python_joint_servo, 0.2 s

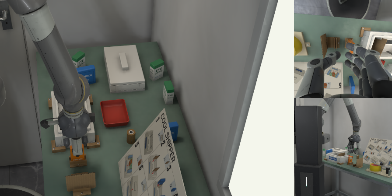R joints 55 25 -7 133 10 31 -145, 259 -315 151, 6 9 -99, 51 86 10, 13, tips 0 -19 176, 30 17 178, 0 17 178, -30 17 178. Torso joints 873. Base. Camera -331 -1225 1394, 51 51 -69, 74 -67 4
arm.servo_j([0.960, 0.430, -0.123, 2.318, 0.182, 0.539, -2.537])
arm.gripper.move(0.013)
arm.move_thumb(0.000, -0.019, 0.176)
arm.move_index(0.030, 0.017, 0.178)
arm.move_middle(0.000, 0.017, 0.178)
arm.move_ring(-0.030, 0.017, 0.178)
torso.move(0.873)
base.move(0.000, 0.000, 0.000)

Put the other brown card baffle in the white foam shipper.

arm.servo_j([1.046, 0.478, -0.132, 2.242, 0.152, 0.578, -2.616])
arm.move_index(0.030, 0.016, 0.178)
arm.move_middle(0.000, 0.016, 0.178)
arm.move_ring(-0.030, 0.016, 0.178)
